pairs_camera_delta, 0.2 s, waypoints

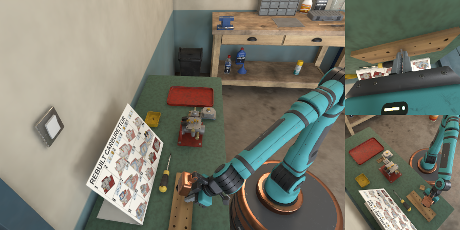R 63 340 872, -58 54 61, -14 67 -73, 4. Camera 871, -4 -75 -66

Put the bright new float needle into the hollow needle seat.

position x=+0 y=-34 z=-12 grip=+1
